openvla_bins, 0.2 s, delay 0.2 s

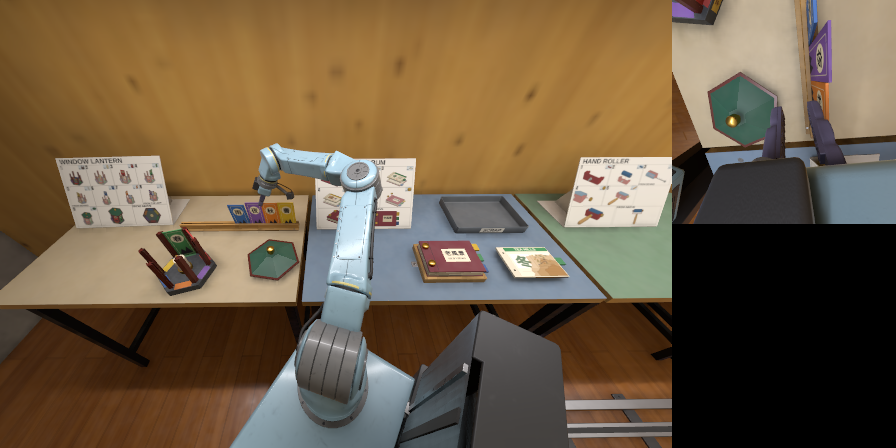R -284 -83 880, -42 67 60, -7 -69 72, 24. Camera 738, 0 -72 -69

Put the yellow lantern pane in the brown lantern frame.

149 124 138 128 130 131 85
